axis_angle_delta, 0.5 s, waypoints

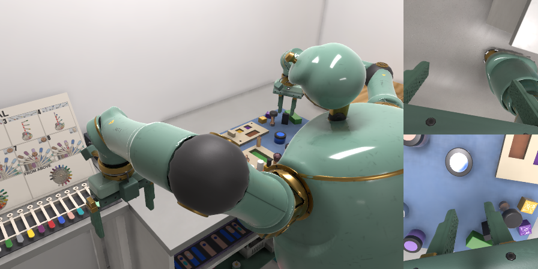R 519 -388 114, 0 0 -100, 94 34 0, 38. L 328 437 217, 0 0 -100, 0 -100 0, 110. Base. Camera -184 672 745, 64 -56 -52, -66 -75 0

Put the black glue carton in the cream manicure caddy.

right position: 4.6 -7.6 -2.5; rotation: -0.07 -0.06 1.00 8.0
left position: 0.0 0.0 0.0; rotation: 0.38 -0.88 0.29 0.1
base: 0.0 0.0 0.0
